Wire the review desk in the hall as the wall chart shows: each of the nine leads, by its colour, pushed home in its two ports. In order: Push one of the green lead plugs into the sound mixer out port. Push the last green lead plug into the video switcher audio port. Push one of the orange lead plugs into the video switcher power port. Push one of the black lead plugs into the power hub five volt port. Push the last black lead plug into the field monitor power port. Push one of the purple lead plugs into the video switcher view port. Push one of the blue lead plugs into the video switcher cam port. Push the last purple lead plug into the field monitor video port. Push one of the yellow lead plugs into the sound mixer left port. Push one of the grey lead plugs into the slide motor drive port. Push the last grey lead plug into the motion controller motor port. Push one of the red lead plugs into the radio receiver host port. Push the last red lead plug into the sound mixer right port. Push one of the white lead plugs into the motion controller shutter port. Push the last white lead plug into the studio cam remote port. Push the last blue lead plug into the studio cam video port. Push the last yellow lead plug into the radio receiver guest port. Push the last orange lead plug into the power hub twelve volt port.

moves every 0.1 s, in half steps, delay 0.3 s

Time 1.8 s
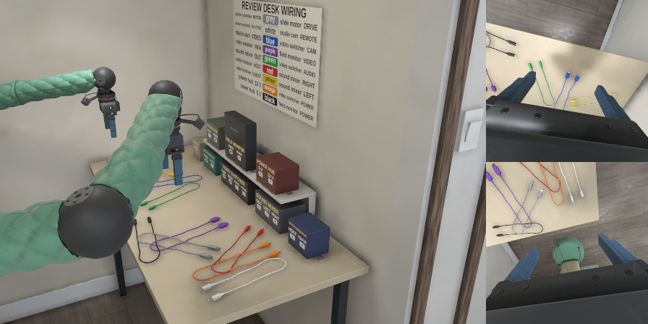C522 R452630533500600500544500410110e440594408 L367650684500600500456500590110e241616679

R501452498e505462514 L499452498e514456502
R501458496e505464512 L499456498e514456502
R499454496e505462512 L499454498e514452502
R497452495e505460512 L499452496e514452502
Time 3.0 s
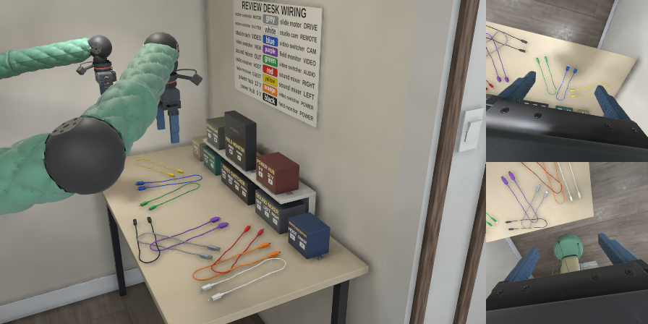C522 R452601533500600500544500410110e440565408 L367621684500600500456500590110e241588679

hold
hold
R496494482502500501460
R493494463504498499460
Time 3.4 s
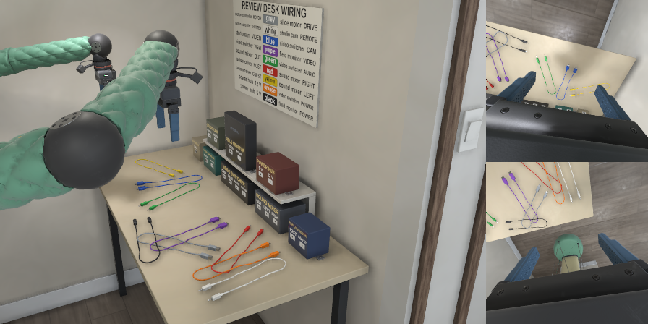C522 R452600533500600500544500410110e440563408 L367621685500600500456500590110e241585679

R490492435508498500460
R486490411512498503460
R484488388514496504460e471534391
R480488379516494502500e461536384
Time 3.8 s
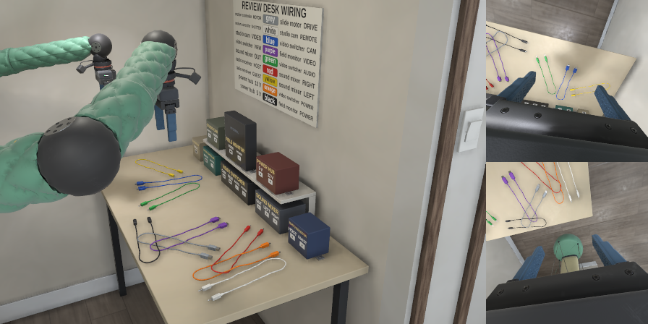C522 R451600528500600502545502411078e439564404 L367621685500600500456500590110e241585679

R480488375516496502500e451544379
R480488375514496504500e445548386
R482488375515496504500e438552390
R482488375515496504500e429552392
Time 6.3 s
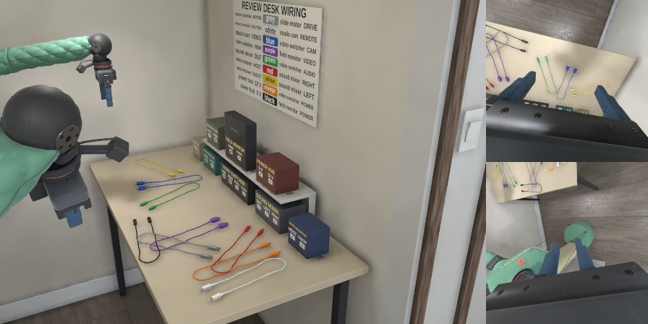C522 R433590408484585550552550431030e363614311 L367620684500600500456500590110e242585679

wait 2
B501501500
B506503500
B513505500
B520508500
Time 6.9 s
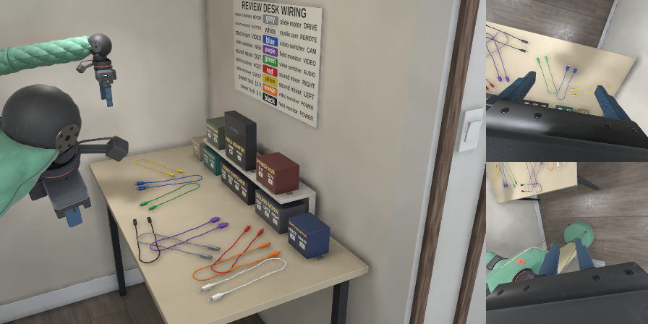C522 R433590408484585550552550431030e363614311 L367620684500600500456500590110e242585679

R502498507 B526511500
B532514500
B535516500
B539518499
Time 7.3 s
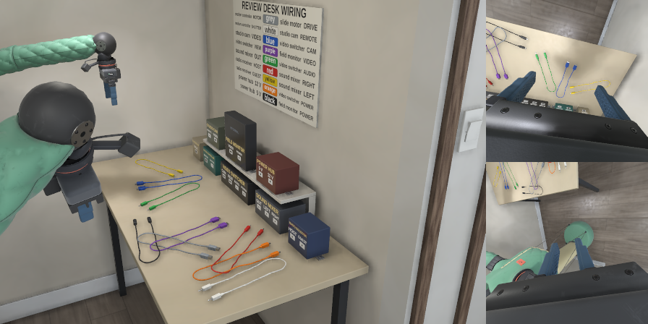C522 R438590413484585550552550431030e368614316 L372620689500600500456500590110e246585683

B541518499
B542519500
B542518500
B540517500
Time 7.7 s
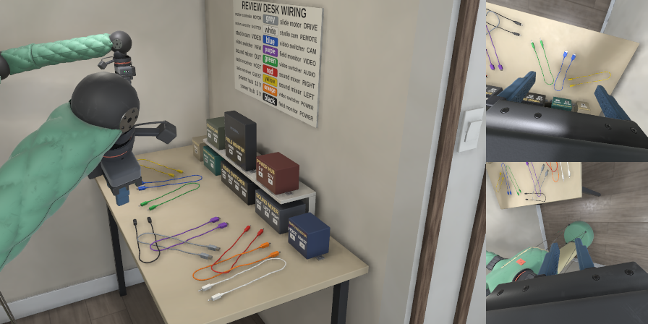C522 R449590427485585550551550431030e378614329 L383620703500600500456500590110e257585696

B537517500
B533515500
B526511500
B521509500
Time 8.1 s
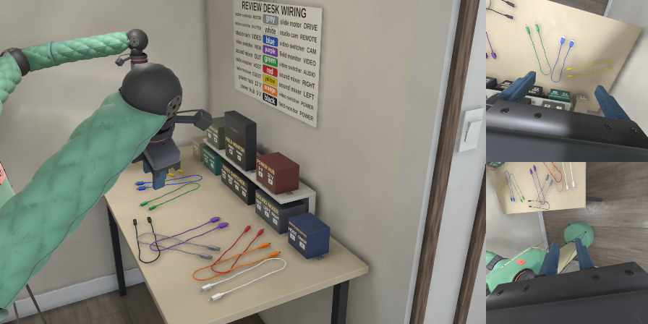C522 R462590442484585550551550431030e390614343 L396620718500600500456500590110e269585711

B514506500
B507503500
hold
hold
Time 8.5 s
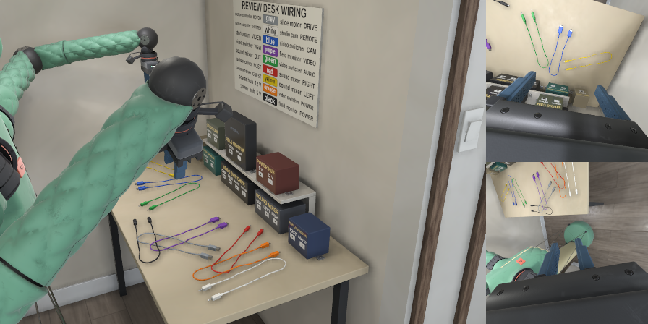C522 R469589451485585550551550430030e398614353 L403620727500600500456500590110e277585721

hold
hold
hold
hold
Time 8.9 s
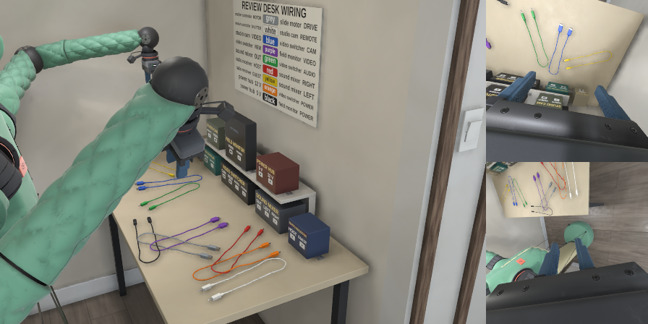C522 R469589451485585550552550431030e400614355 L403620727500600500456500590110e279585723

hold
hold
hold
L523514498504498486460
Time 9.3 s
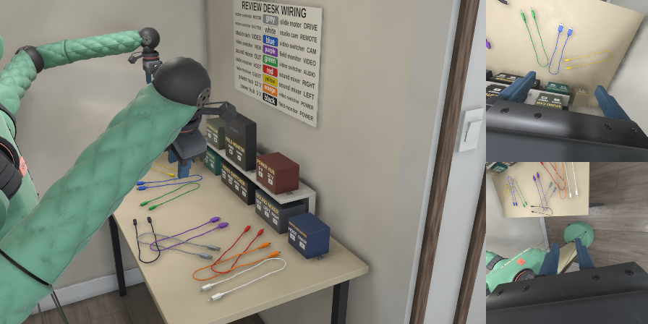C522 R470590451484585550551550431030e400614355 L404620728500600500456500590110e279585723

L557530496510494470460
L592542498517494451460
L617540504528496435460e499520504
L609510527545502431460e499516502
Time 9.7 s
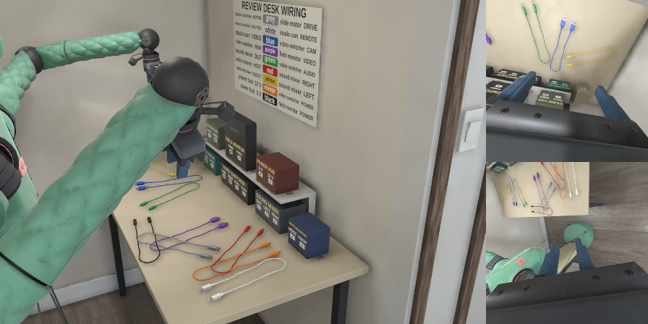C522 R470589451485585550551550431030e400614355 L408623727507600502455501589100e279585723

L591474547560508437500e498514501
L568448549568512448500e498514501
L555430544570516454500e504512501
L549416527573520459500e499512502
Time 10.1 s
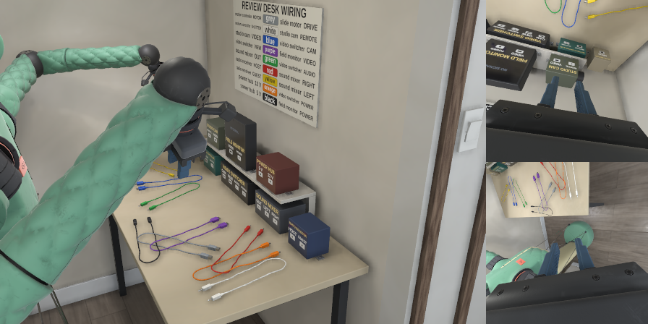C522 R470590451484585550551550431030e400614355 L431628732548583527454497589030e278589723

L544410506574524464500e506508502
L538408483573526466500
L531408454577532469500
L524416432578536473500
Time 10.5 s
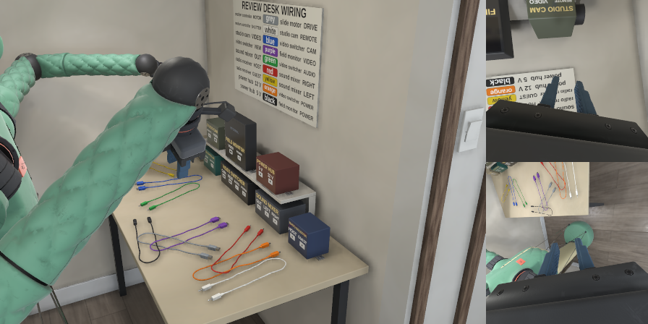C522 R470590451485585550551550431030e400614355 L444613739574542552460465585030e277592723

L517426411580538478500
L509446395579538482500
L502470385578538488500e504512501
L496492377578538494500
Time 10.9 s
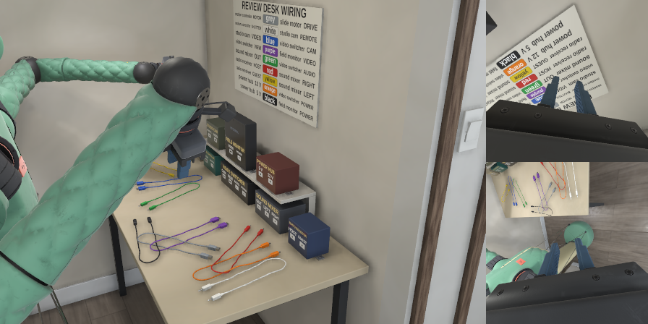C522 R470590451484585550551550431030e400614355 L451594728591496542468429562030e276595724

L492524374565540503500
L488558381543540516500
L484582390522540527500
L476598396503540534500
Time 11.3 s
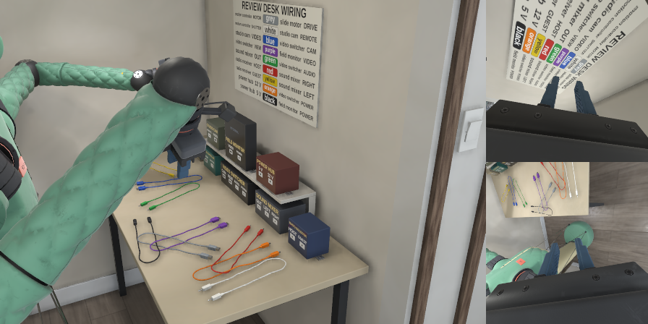C522 R470590451484585550551550431030e400614355 L452590703597476506475406522030e275599724

L464602401494538540500
L453606396492538545500
L444598400492536545500
L435596404494536544500e502510501
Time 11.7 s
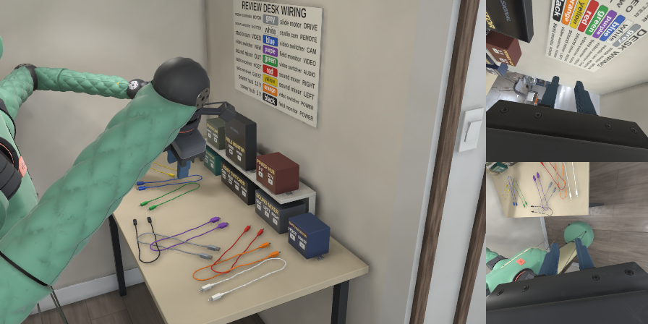C522 R470590451484585550551550431030e400614355 L448610679597497475501401514030e273603723

L428598421513534539500
L425604439533532532500
L437598473555528519500
L452596508570524508500
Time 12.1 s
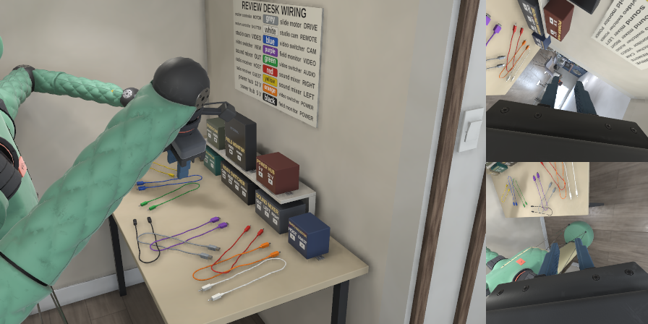C522 R470590451484585550551550431030e400614355 L436632658583525451536407513030e271604723

L467584532576518502500
L476568552577512498500
L479556563577506498500
L486540577580502494500
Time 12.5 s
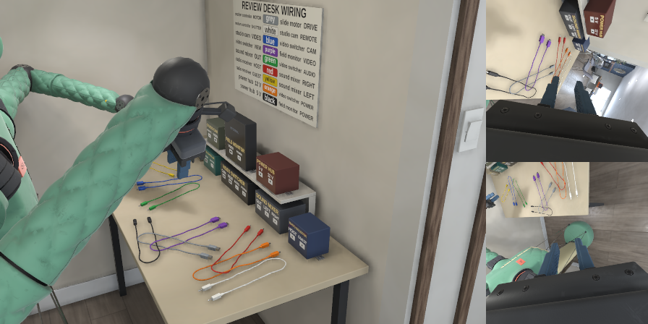C522 R470590451485585550551550431030e400614355 L424654654570556455545417466030e269603723

L491520587581498491500
L496492592582492487500e504500501
L500468595584488481500e504498501
L500456577572488480500
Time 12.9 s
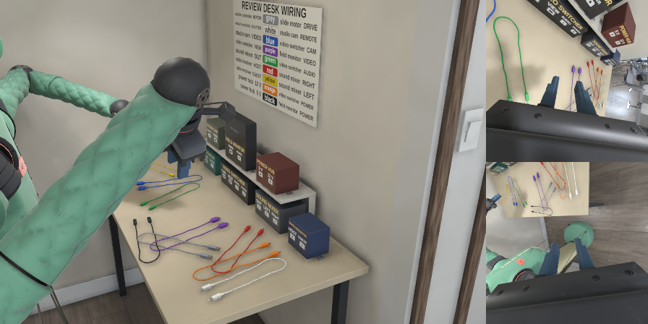C522 R470590451484585550551550431030e400614355 L421665669570570491540450423030e268604722

L497454557555490481500
L498466532533492486500
L496484514514496493500
hold
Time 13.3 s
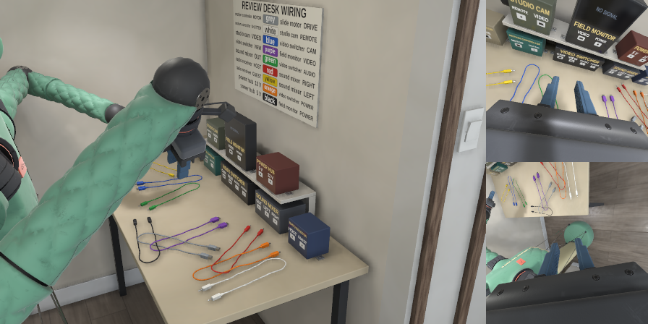C522 R470590451485585550551550431030e400614355 L421659687578554533543493410030e267605722

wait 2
L498498499
hold
L496498501
hold
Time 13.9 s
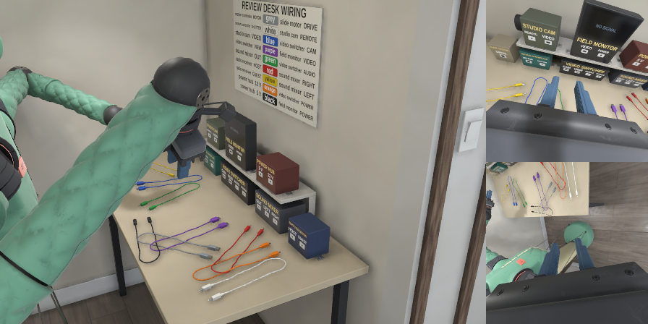C522 R470590451484585550551550431030e400614355 L421656690579547540545500411030e266605722

hold
L499504498497508503496
L500512494496518507500
L499522489496532514500
L498532483495544519500
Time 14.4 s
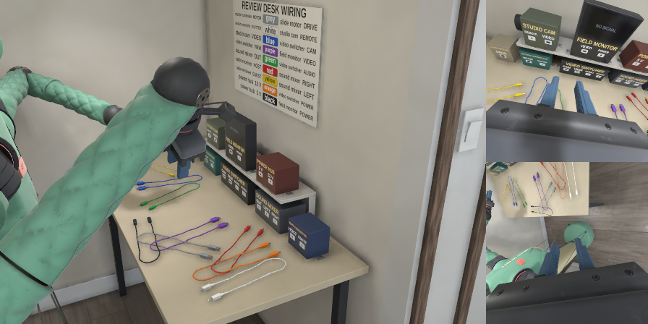C522 R470590451484585550551550431030e400614355 L421656690579547540545500411030e266606722

L497534481494548521500
L497534481497548520500
L496534482497548520500e514486502
L496532482499548518500e524480504
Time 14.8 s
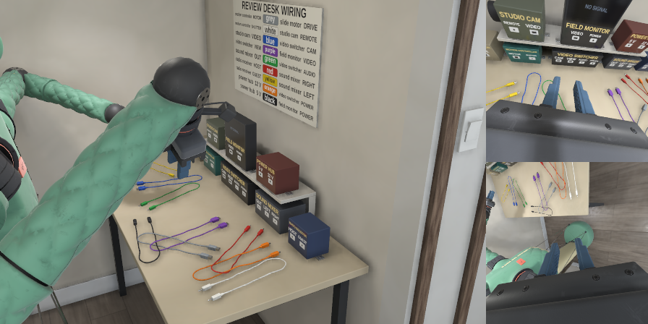C522 R470590451485585550551550431030e400614355 L422661687580556520524501403026e262606721

L496532482502550517500
L496532482504550516500
L494532482506552516500e544498512
L493536481507554514500e551500511
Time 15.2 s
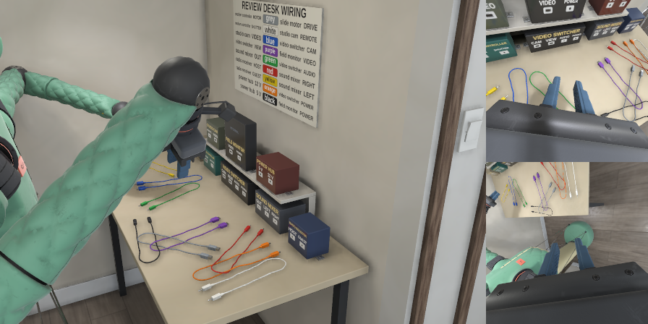C522 R470589451485585550551550431030e400614355 L421669683573568491487500401026e263604721

L491542481507560512500
L493542480508568510500
L491548479506574508500
L491548481505572503500e587502509
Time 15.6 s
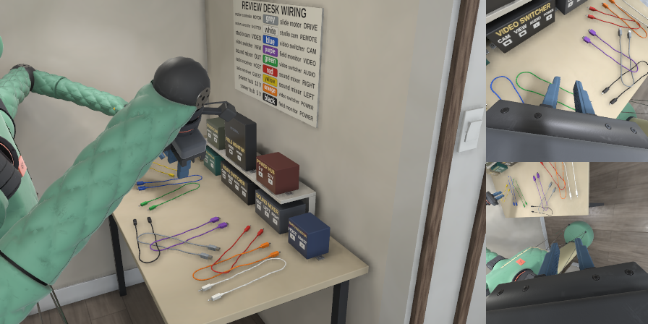C522 R470589451485585550551550431030e400613355 L421677679555577468450500413026e271603723

L491544481502574501500
L491542481500576500500
L488542482496576499500
L490540483492574500500e600518498
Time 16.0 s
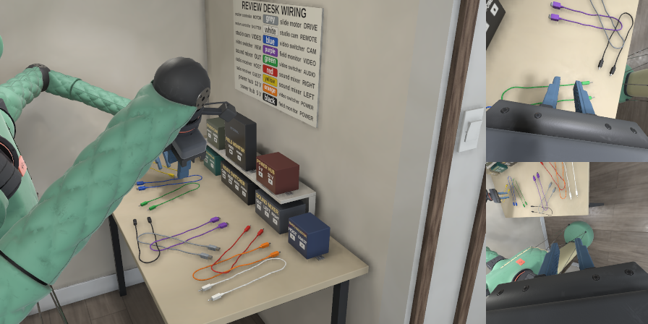C522 R470590451484585550551550431030e400613355 L420688675529581449413500451026e286603725

L490542485489572501500e605518495
L489546487487572503500e613522489
L489544489486568505500
L492536492488558505500
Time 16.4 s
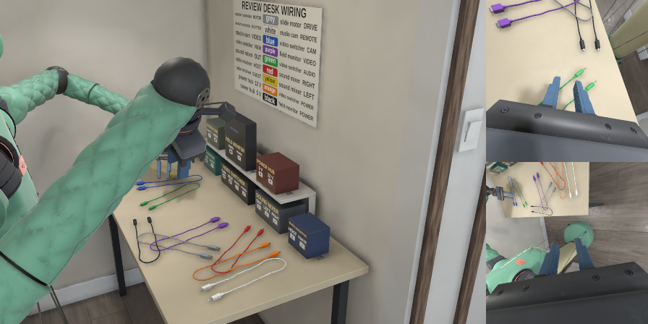C522 R470590451484585550551550431030e399613355 L418697671496579439400500506026e304607726

L491528495492544506500
L492516498497528503500
L494508498498514501500
hold
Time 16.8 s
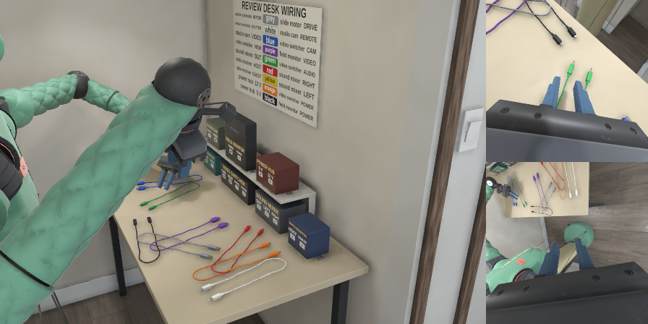C522 R470590451484585550551550431030e400614355 L416707668463573442415500553026e325612724

hold
hold
L487508486
L473518470e500504500
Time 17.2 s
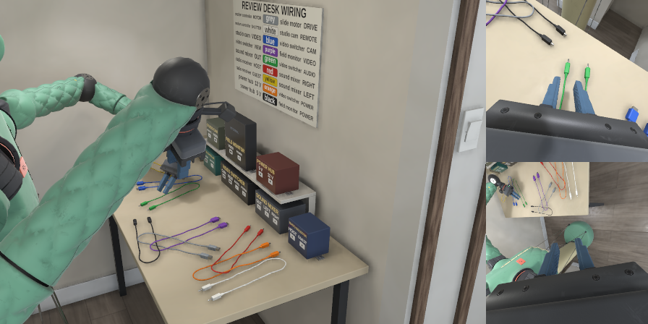C522 R470590451485585550551550431030e400614355 L416710668454570446423500564026e330614722

L459532458e498512499
L458538456502498501500e498518499
L469532469e502516499
L485522486500500500485e507516498
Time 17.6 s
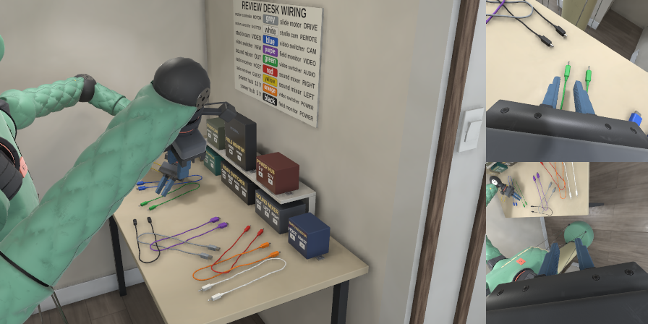C522 R470590451484585550551550431030e400614355 L413712664454570446423500564026e330614722

L495512495e511508497
L496512499e511508497
L498506501e511508497
Le509502498
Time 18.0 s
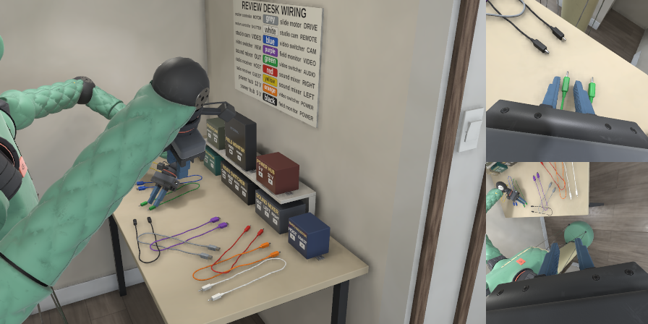C522 R470589451485585550551550431030e400614355 L407719657455571446423499564026e328617723

hold
L498498501501500498494
L498498501500500500494
L498498499500500500494
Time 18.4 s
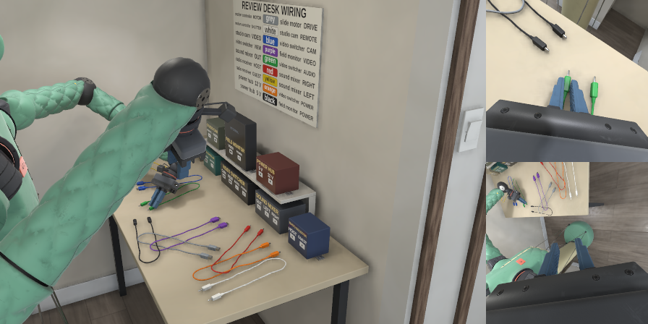C522 R470590451484585550551550431030e400614355 L407721657455571446423499564012e329617722

hold
hold
hold
L498484501500498500500
